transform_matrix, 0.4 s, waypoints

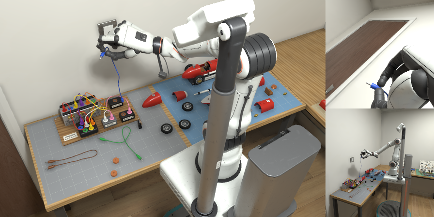R 537 201 478, 63 58 -52, 20 52 83, 0, tips 24 54 155, 26 79 157, 9 64 89, -15 61 79, -32 60 72. Base. Camera -463 567 1269, 58 -36 -73, -54 -84 -1
matrix: -0.752 0.201 0.628 0.537 0.624 0.524 0.579 0.201 -0.213 0.827 -0.520 0.478; gripper: 0.000; thumb: 0.024 0.054 0.155; index: 0.026 0.079 0.157; middle: 0.009 0.064 0.089; ring: -0.015 0.061 0.079; little: -0.032 0.060 0.072
base: 0.000 0.000 0.000

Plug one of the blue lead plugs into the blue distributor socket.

thumb: 0.026 0.063 0.150; index: 0.028 0.070 0.152; middle: 0.009 0.064 0.090; ring: -0.015 0.061 0.080; little: -0.031 0.060 0.073
